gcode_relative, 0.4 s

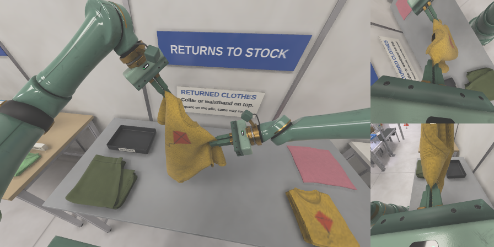R 439 -28 431, 2 89 -46, 98 8 20, 4. L 468 139 596, 21 -45 -87, -63 61 -47, 2. Base. Head 10 42. Camera 98 14 819, 73 13 -67, 17 -98 0

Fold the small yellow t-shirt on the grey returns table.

T1 G91 G1 X15.1 Y-30.2 Z16.5 A-6.6 B-4.3 C-3.5 S1.4
T2 G91 G1 X9.7 Y-5.3 Z-7.8 A-3.2 B2.0 C9.1 S0.0
